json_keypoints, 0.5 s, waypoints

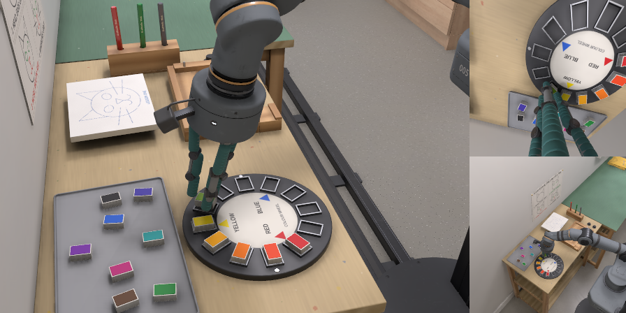R 594 20 781, 19 -10 -98, -85 49 -21, 24. Camera 690 660 1321, -18 -79 -59, -98 22 0
{"arm": {"points": [571.4, 32.4, 898.5, 612.4, 9.3, 786.0, 575.0, 30.9, 776.6]}}

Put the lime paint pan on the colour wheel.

{"arm": {"points": [572.3, 33.0, 890.2, 612.3, 10.6, 777.3, 577.2, 30.9, 768.5]}}
